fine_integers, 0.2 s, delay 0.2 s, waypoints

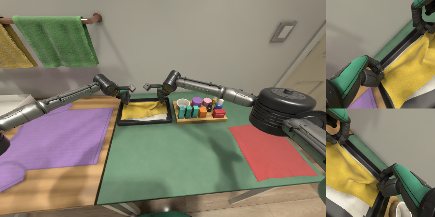R 666 -49 833, -1 1 -100, 98 18 0, 0, tips 17 45 121, 23 59 125, 5 56 124, -10 43 56, -22 42 51. L 667 152 828, -1 0 -100, -98 17 1, 0, tips 19 -50 120, 24 -61 126, 6 -52 123, -10 -43 56, -22 -42 51. Base. Head -5 36. Camera 149 -8 1282, 71 -7 -70, -9 -100 1
66611,-4892,83262,-20028,-24106,-10,0,1699,4455,12135,2296,5908,12507,522,5552,12405,-993,4263,5603,-2177,4194,5066,66668,15191,82766,20178,-24040,-141,0,1876,-4999,11964,2397,-6118,12581,572,-5181,12291,-1005,-4261,5570,-2182,-4156,5069,0,0,0,-874,6296

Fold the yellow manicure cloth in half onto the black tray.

67325,-4863,82437,-20103,-24158,40,0,1806,6372,11205,2090,4538,11973,507,4487,11812,-1005,4287,5599,-2103,4112,5114,67402,15244,82041,20330,-23979,-67,0,1881,-6451,11218,2086,-4448,11953,485,-4401,11867,-1055,-4213,5578,-2099,-4035,5236,-4,1,0,-855,6137
